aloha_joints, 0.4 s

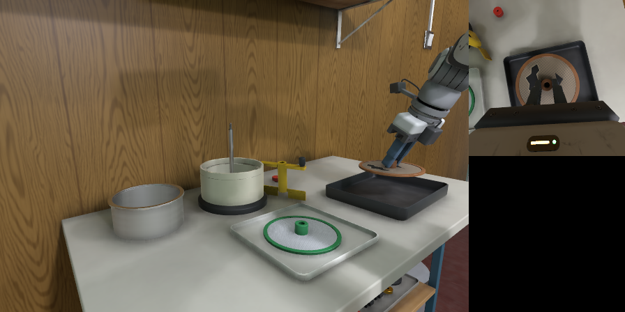R joints 60 -9 124 26 47 123, 322 -310 94, 45 -13 -89, -29 -96 0, 21. Torso joints 240. Camera 136 413 262, 68 -70 -22, -72 -69 -3
[1.043, -0.165, 2.164, 0.446, 0.827, 2.140, 0.20, 0.240]

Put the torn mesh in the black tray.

[1.035, -0.125, 2.189, 0.470, 0.766, 2.110, 0.14, 0.240]
